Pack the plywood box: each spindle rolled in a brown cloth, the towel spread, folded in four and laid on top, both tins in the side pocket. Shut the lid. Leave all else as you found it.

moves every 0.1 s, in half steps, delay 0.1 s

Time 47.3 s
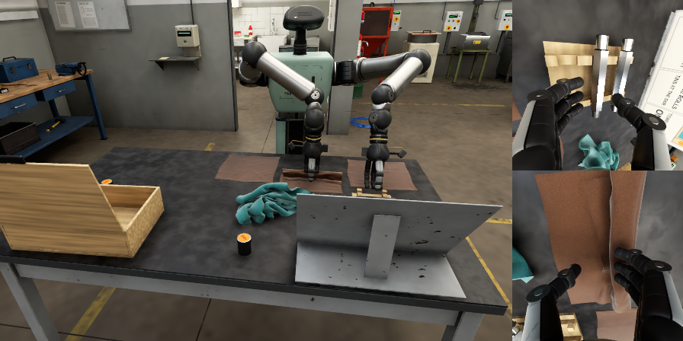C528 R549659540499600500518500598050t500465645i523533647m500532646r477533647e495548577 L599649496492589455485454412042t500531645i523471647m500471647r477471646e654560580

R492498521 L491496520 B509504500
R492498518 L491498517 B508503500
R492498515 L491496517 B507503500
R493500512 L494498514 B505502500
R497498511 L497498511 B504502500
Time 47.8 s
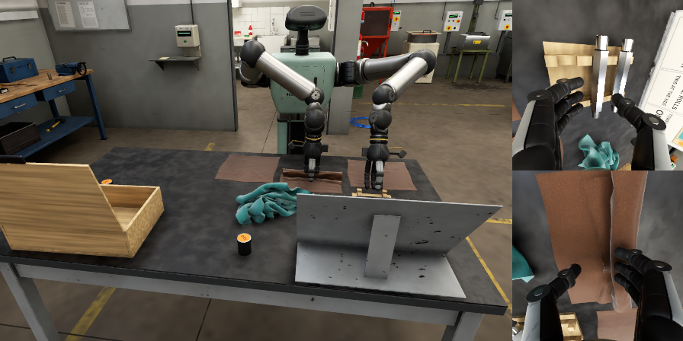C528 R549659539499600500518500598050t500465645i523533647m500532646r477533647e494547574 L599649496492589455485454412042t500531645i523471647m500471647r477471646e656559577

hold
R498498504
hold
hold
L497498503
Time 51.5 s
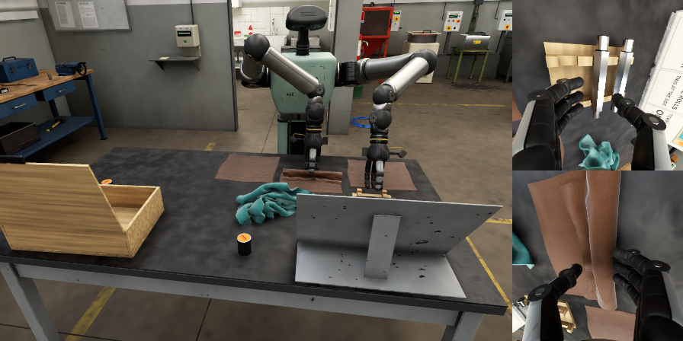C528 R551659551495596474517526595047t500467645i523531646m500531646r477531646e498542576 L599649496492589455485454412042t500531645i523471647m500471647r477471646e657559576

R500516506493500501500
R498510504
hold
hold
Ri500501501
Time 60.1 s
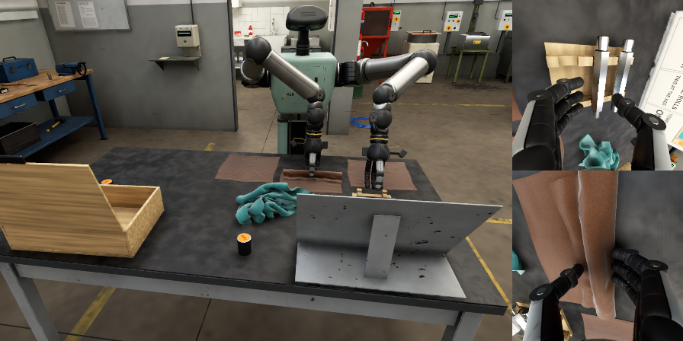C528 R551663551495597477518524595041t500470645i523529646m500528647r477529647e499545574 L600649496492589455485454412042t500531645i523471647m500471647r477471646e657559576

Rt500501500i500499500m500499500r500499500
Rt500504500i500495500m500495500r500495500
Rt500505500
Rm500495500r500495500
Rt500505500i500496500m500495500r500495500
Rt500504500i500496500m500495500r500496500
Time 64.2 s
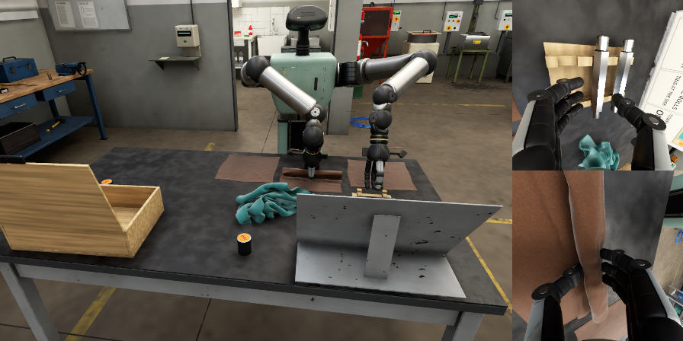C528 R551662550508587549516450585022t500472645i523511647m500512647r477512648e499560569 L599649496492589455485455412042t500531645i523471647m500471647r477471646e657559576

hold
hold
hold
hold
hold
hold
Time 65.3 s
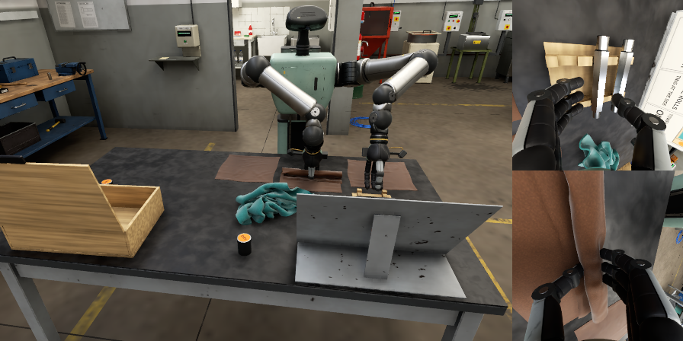C528 R551662550508587549516450585022t500473645i523512647m500512647r477512648e499560569 L599649496492589455485455412042t500531645i523471647m500471647r477471646e657559576

R498498504
hold
hold
hold
hold
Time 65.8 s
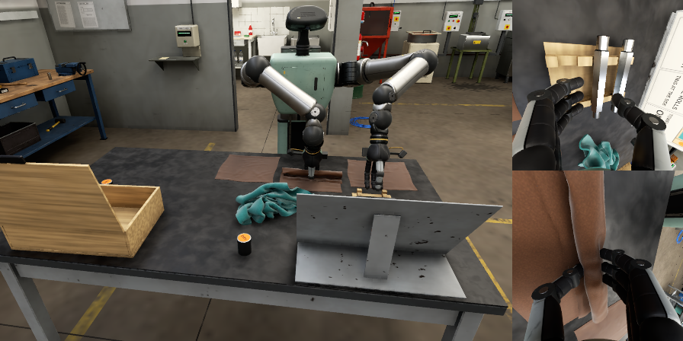C528 R551662550508587549516450585022t500473645i523512647m500512647r477512648e498560569 L599649496492589455485455412042t500531645i523471647m500471647r477471646e657559576

hold
hold
hold
hold
hold
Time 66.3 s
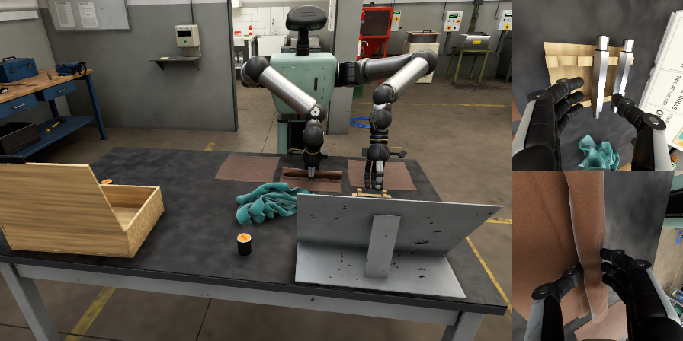C528 R551662550508587549516450585022t500473645i523512647m500512647r477512648e498560569 L599649496492589455485455412042t500531645i523471647m500471647r477471646e657559577

hold
hold
hold
hold
hold
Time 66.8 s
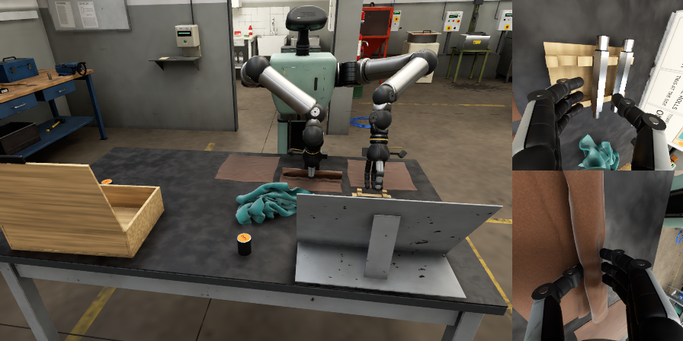C528 R551662550508587549516450585022t500473645i523512647m500512647r477512648e498560569 L599649496492589455485455412042t500531645i523471647m500471647r477471646e657559577

Rt500525491i500489495m500489495r500488495
Rt500512497i500502498m500502498r500501498
Rt500499499i500515499m500514499r500514499
Rt500495500i500517499m500517499r500517499
Rt500489502i500517501m500517501r500518500
Rt500493501i500509500m500509500r500509500
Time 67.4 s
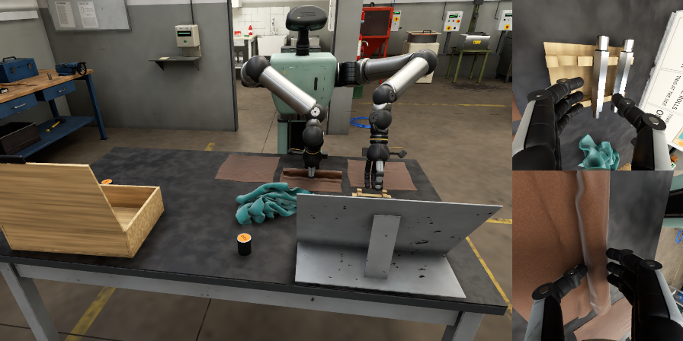C528 R551662550508587549516450585038t500472644i523527646m500527646r477527647e499560569 L600649496492589455485455412042t500531645i523471647m500471647r477471646e657559576

Ri500503500m500503500r500503500
hold
Rt500497501r500499500
Rt500496501
R497496503490500501500
R498494504476500503500
R498490507466502505500t500496501e470464509
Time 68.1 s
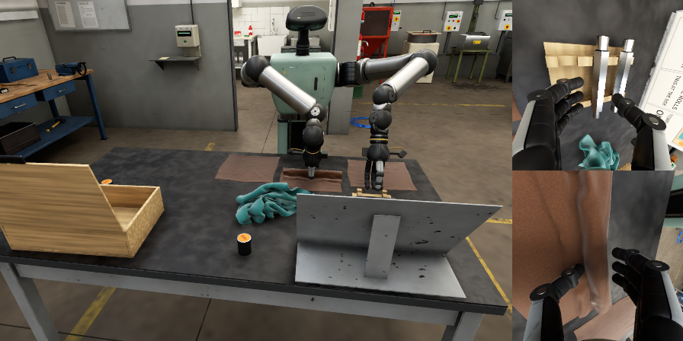C528 R551661550508589545516455588043t500469645i523530646m500530646r477530647e496558569 L600649496492589455485455412042t500531645i523471647m500471647r477471646e657559576

R498490507463502504500t500499500
R500492506464500506500t500501500
R501496507464500506500
R500498506464500506500
R500502506464500506500
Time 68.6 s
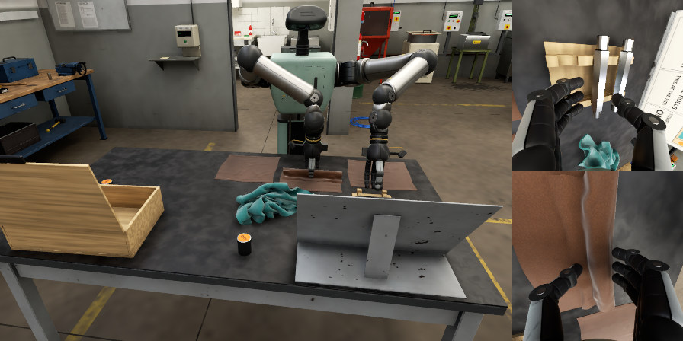C528 R551660550502599513518487597045t500468645i523530646m500530646r477530647e491549572 L600649496492589455485455412042t500531645i523471647m500471647r477471646e657559576

R498506507466500507500
R500508508464500506500
R501510507466500505500
R500512506466500505500
R497510503474500505500
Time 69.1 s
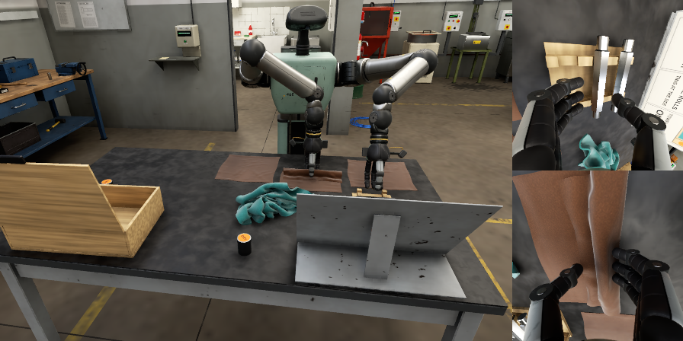C528 R551662551497598481518520596044t500468645i523530646m500530646r477530647e497546574 L599649496492589455485454412042t500531645i523471647m500471647r477471646e657559576

Rm500499500
hold
hold
Rt500503499i500498500m500498500r500498500
Rt500506499i500496500m500496500r500495500
hold
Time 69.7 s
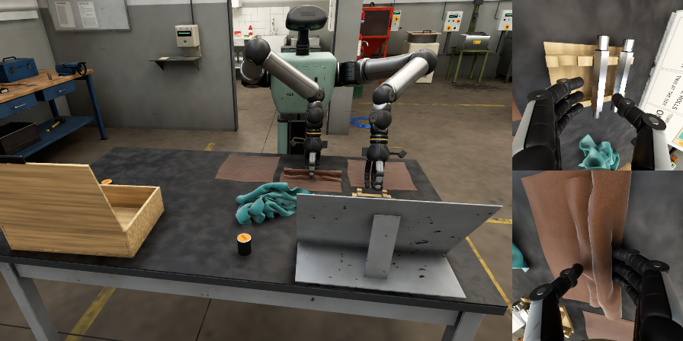C528 R551663551495596473517527595043t500469645i523529646m500529646r477529646e498545574 L599649496492589455485455412042t500531645i523471647m500471647r477471646e657559576

Rt500505500i500496500m500496500r500495500
Rt500504500i500496500m500496500r500495500
Rt500504500m500496500r500495500
Rt500504500i500496500m500496500r500495500
Rt500504500i500496500m500496500r500495500
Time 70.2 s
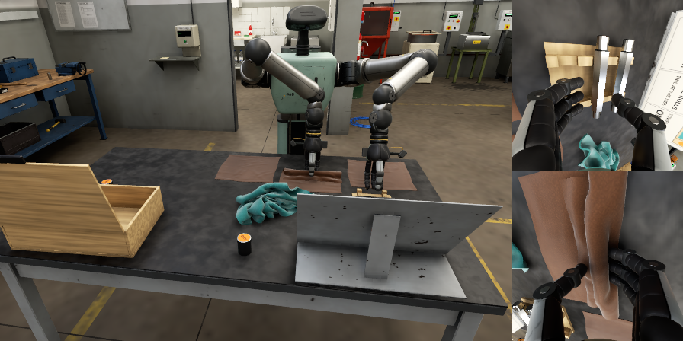C528 R551663551495596473517527595031t500476645i523524646m500524646r477523647e498546574 L599649496492589455485455412042t500531645i523471647m500471647r477471646e657559576

Rt500504500m500496500r500495500
Rt500504500i500496500m500496500r500495500
Rt500504500i500496500m500496500r500494499
Rt500505500i500496500m500495500r500494499
Rt500501500i500495500r500494499
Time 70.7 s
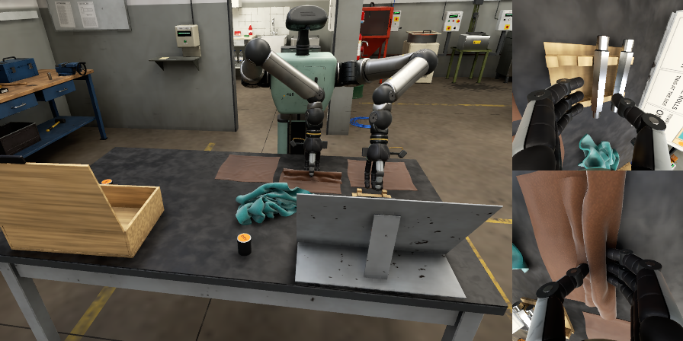C528 R551663551495596473517528595025t500478645i523521647m500521647r477520647e498546574 L599649496492589455485455412042t500531645i523471647m500471647r477471646e657559576

Ri500495500m500494500r500494500
Ri500494500r500493500
Ri500494499m500494499r500493499
Ri500493499m500493499r500492499
Ri500493499m500493499r500491499
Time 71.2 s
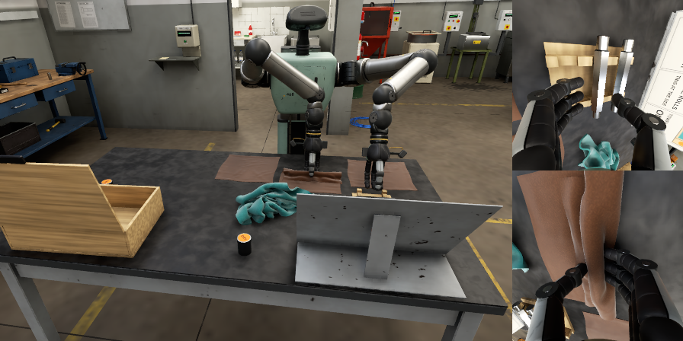C528 R551663551495596473517528595025t500475646i523518647m500518647r477517648e498545574 L599649496492589455485455412042t500531645i523471647m500471647r477471646e657559576

Rt500503499i500493499m500493499
Ri500493499m500492499r500497498
Ri500492499m500492499
Rt500504499m500492499
Ri500492499m500497499
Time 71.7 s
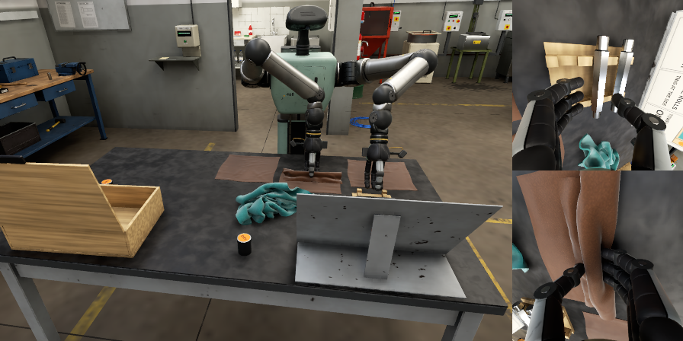C528 R551663551495596473517528595024t500472646i523514648m500514648r477515648e498546574 L599649496492589455485455412042t500531645i523471647m500471647r477471646e657559576

Rt500511497i500494497m500493497r500495498
Rt500521493i500489495m500488495r500490497
Rt500530487i500484492m500483492r500485494
Rt500532486m500482492r500484494
Ri500484493
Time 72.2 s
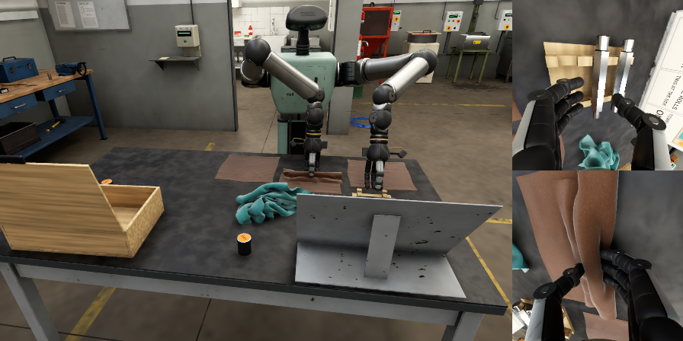C528 R551663551495596473517528595024t500473646i523512647m500514648r477514647e498546574 L599649496492589455485455412042t500531645i523471647m500471647r477471646e657559576

hold
hold
Rt500525490i500487494m500485493r500488495
R497506503506500500500t500519493i500490495m500488495r500491496e500502500
R496506498520500498500t500513496i500494498m500493498r500496499
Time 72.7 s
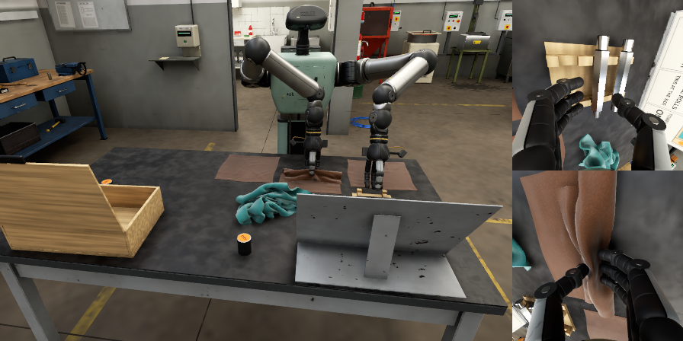C528 R551662551495596473517528595013t500478644i523508645m500508645r477509645e498544575 L599649497492589455485454412042t500531645i523471647m500471647r477471646e657559576

R496502498531500495500t500509498i500497499m500496499r500499500
R496502498537500493500t500505500i500500501m500498500r500501501
R496500501538500491500t500504500m500499500
R497500503540500493500
R499502501538500494500t500505499m500498500
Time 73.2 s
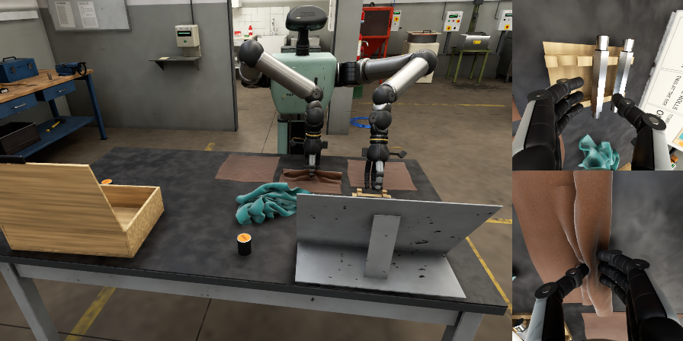C528 R551661550501600501519499598013t500478644i523508646m500508646r477509646e491549572 L599649496492589455485455412042t500531645i523471647m500471647r477471646e657559576

R497504500538498494500
R497506500538498491500i500498499
R497508503538500491500
R497508503533500494500
R497508506521498496500
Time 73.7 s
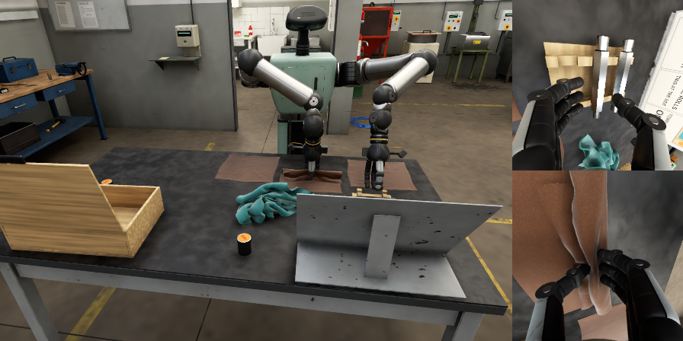C528 R551661549507594534518465592013t500479644i523509646m500510647r477510646e493556570 L599649496492589455485454412042t500531645i523471647m500471647r477471646e657559576

hold
R498508510503500500500
hold
hold
R499498501500500500500
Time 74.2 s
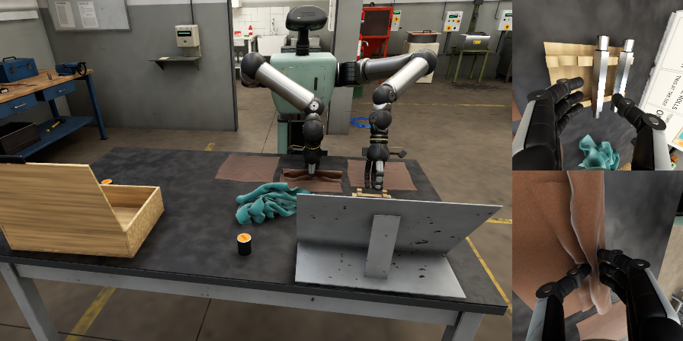C528 R551660549508592539517460590012t500480644i523509646m500510647r477510646e494557569 L599649496492589455485454412042t500531645i523471647m500471647r477471646e657559576

hold
Rt500503500m500496499r500499500
Rt500503499i500497499m500496498r500498499
Rt500504499m500495498r500497499
R499498501t500505498i500496499
Rt500505498m500495498
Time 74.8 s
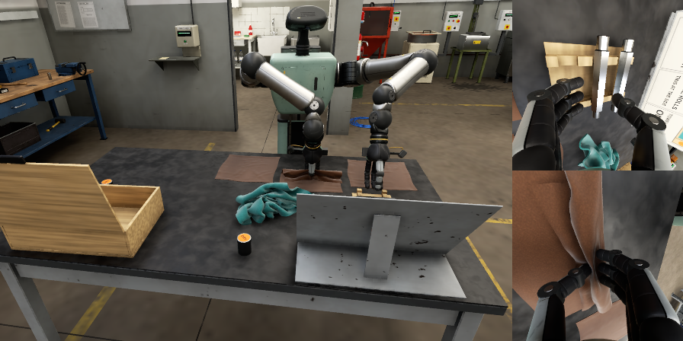C528 R551660549507592539517460590007t500483643i523507645m500508646r477508645e495557569 L599649496492589455485454412042t500531645i523471647m500471647r477471646e657559577

Rt500505498i500496499m500495498r500498499
Rt500505499m500496499r500497500
Rt500504499r500498500
Rt500498501i500505501m500505501r500505501
Rt500488502i500518502m500517502r500517502
Rt500483503i500519502m500518501r500523502
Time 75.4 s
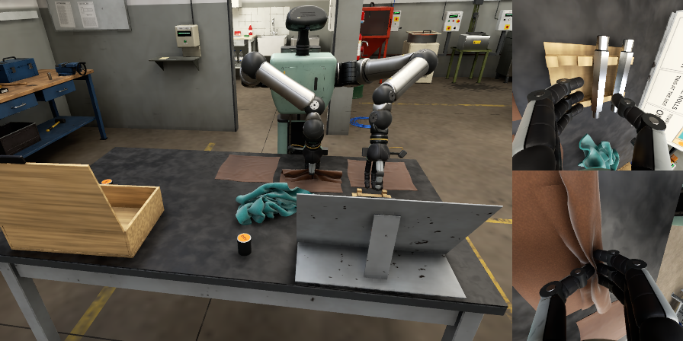C528 R551660549507592539517460590002t500486642i523505645m500506645r477507645e495557569 L599649496492589455485455412042t500531645i523471647m500471647r477471646e657559576

R498500504t500483502i500519501m500519501r500520501
Rt500489501i500514500m500513500r500512500
hold
Rt500498500
R497500503m500502500
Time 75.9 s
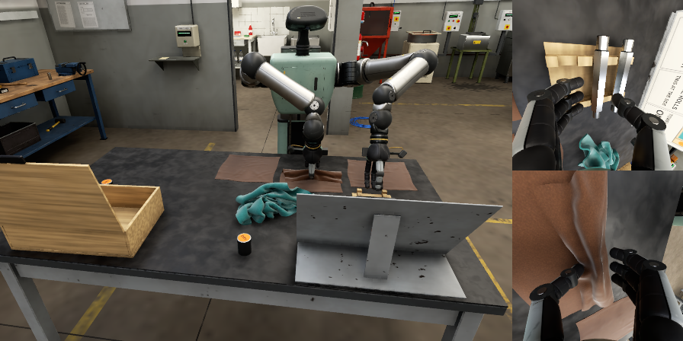C528 R551660549507592539517460590042t500469645i523529646m500528647r477529647e495557569 L599649496492589455485455412042t500531645i523471647m500471647r477471646e657559576

R497504506
R497508508497500500500
R498502507484500504500
R498494507472500505500
R498488507464500506500
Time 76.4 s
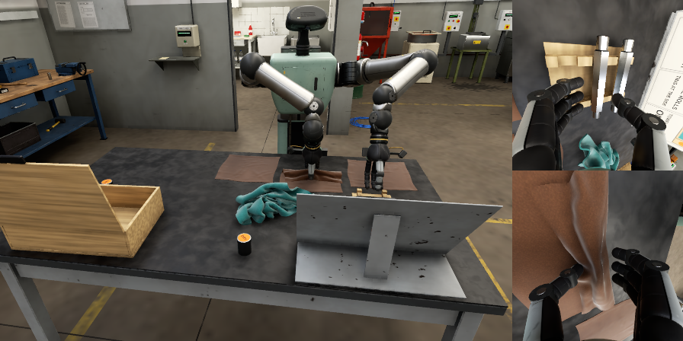C528 R551661550506595532517467593043t500469645i523530646m500529647r477530647e492555570 L599649496492589455485455412042t500531645i523471647m500471647r477471646e657559576

R498492507463500507500
R500496506463500507500
R501502504463500507500
R500506506463500504500
R498510507464500506500
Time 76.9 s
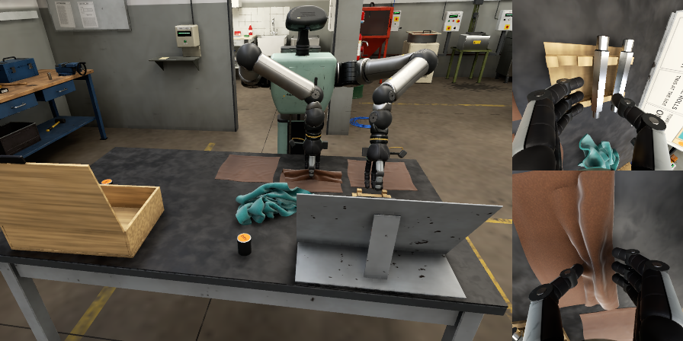C528 R551661550499600498518502598043t500469645i523530646m500529647r477530647e491548573 L600649496492589455485455412042t500531645i523471647m500471647r477471646e657559576

R498512507463502507500e537488507
R500512506466500505500e541492506
R498508504480500502500
hold
hold
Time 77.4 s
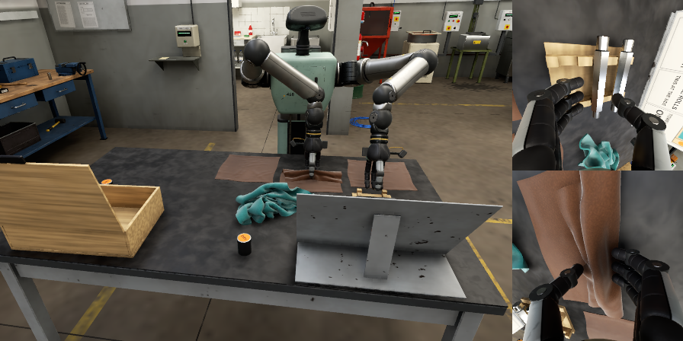C528 R551663550495596473518527595042t500469645i523529646m500529647r477529646e498546574 L600649496492589455485454412042t500531645i523471647m500471647r477471646e657559576

Ri500500501
Rt500502500i500499501m500498500r500498500
Rt500505500i500496500m500495500r500495500
Ri500496500
Rt500505500i500495500m500495500r500495500
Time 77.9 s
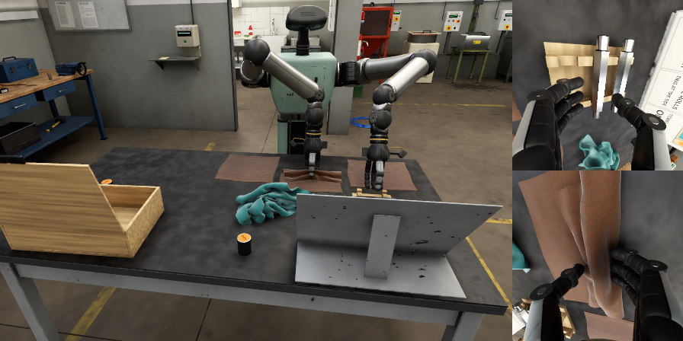C528 R551663550495596473518527595038t500471645i523527646m500526646r477527646e498546574 L599649496492589455485455412042t500531645i523471647m500471647r477471646e657559576

R499500501t500505500m500495500r500496500
Rt500505500i500496500r500496500
Rt500505500i500496500m500495500r500495500
Rt500505500i500496500m500495500r500495500
Rt500505500i500496500m500495500r500495500
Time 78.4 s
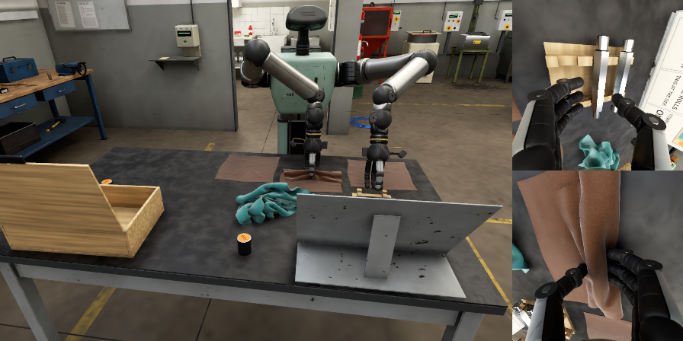C528 R551663550495596473518527595026t500478645i523521646m500521647r477522647e498546574 L599649496492589455485455412042t500531645i523471647m500471647r477471646e657559576

Rt500505500i500496500m500494500r500495500
Rt500501500i500495501r500494500
Ri500495500m500493499r500493499
Ri500494500m500492499r500493499
Ri500493499m500492499r500492499
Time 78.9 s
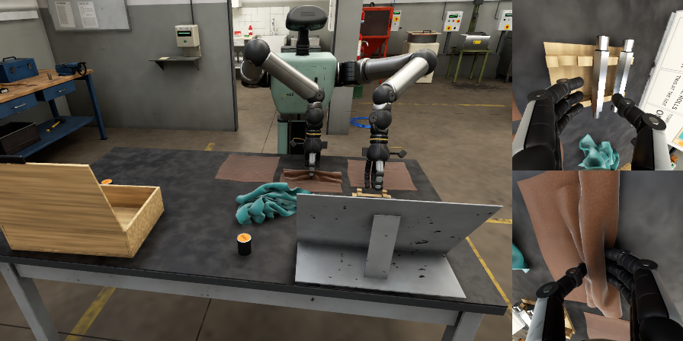C528 R551663550495596473518527595025t500476646i523518648m500518648r477519648e498546574 L599649496492589455485454412042t500531645i523471647m500471647r477471646e657559576

Ri500493499m500492499
Rt500503499i500492499m500497499r500492499
Ri500492499r500492499
Ri500492499r500494499
Rt500510497i500494497m500494498r500494497
Rt500520493i500489495m500489496r500489495
